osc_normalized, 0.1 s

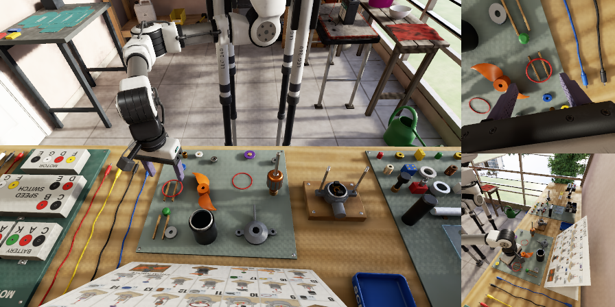R 696 -258 82, 0 0 -100, -16 -99 0, 72. Base. Camera 1071 -28 582, -67 -9 -74, -7 100 -6

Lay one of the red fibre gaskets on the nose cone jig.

[-0.002, 0.001, -0.059, 0.000, 0.000, 0.000, -0.32, 0.000, 0.000, 0.000]
